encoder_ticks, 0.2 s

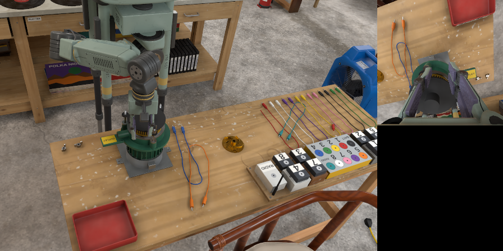R joints 79 110 -69 105 -64 104 49, 630 -157 221, 0 1 -100, -28 -96 -1, 37. Torso joints 613. Base. Camera 1357 -430 998, -62 38 -69, 41 90 13
2943,3302,1261,3241,1321,3227,2607,37,613,0,0,2048

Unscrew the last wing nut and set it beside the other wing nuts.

2904,3315,1250,3230,1322,3216,2622,38,612,0,0,2048
